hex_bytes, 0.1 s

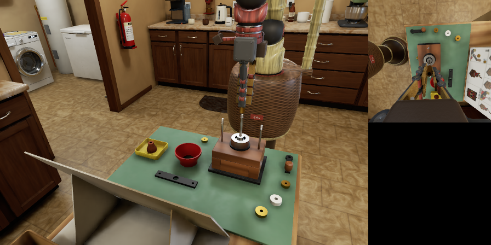R 156 299 624, 0 100 0, -42 0 -91, 14. Camera 1399, -3 51 86, 100 5 0

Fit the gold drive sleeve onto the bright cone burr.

8067F9818800800800F02
